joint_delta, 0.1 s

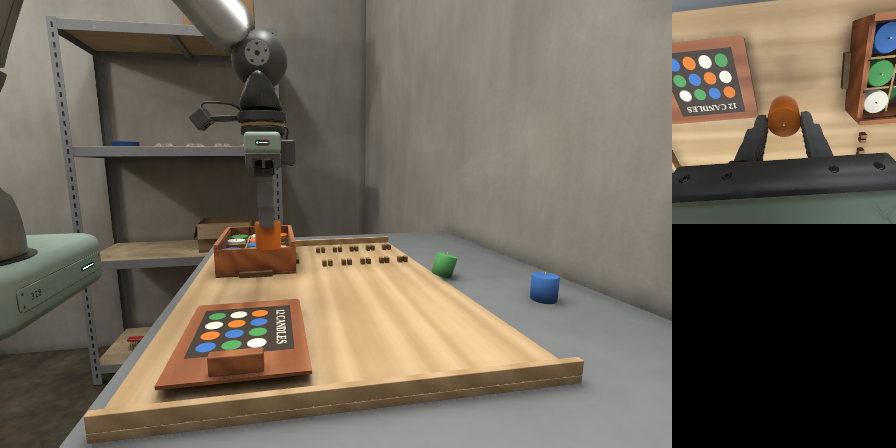R joints -4 17 -6 121 2 42 -3, 457 -10 935, 0 0 -100, 0 100 0, 37. Torso joints 495. Base. Camera 472 -553 1013, 16 97 -16, 99 -17 -1

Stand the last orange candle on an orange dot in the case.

R444479516531493491575463 B500500500
